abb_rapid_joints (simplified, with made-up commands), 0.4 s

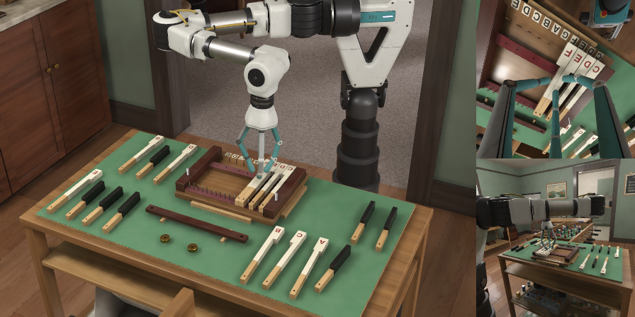R joints 95 85 -95 141 86 -91 -3, 383 -363 80, 1 -5 -100, 52 85 -4, 28, tips 0 -19 199, 20 11 201, -17 10 199. Torso joints 344. Base. Camera 1845 -456 1072, -84 2 -54, 4 100 -3
MoveAbsJ [94.6,85.0,-94.5,140.9,86.1,-90.6,-2.8], v10, fine, tool0;
g_MoveTo 28.2;
Set_thumb [0.0,-18.8,199.2];
Set_index [20.1,11.2,200.9];
Set_middle [-17.1,9.8,199.4];
Set_torso [343.5];
Set_base [0.0,0.0,0.0];

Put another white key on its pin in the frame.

MoveAbsJ [95.6,84.9,-93.2,140.9,87.9,-92.0,-2.8], v30, fine, tool0;
g_MoveTo 25.9;
Set_thumb [0.0,-18.3,199.2];
Set_index [16.7,10.0,199.7];
Set_middle [-16.3,9.9,199.9];
Set_base [0.0,0.1,0.0];
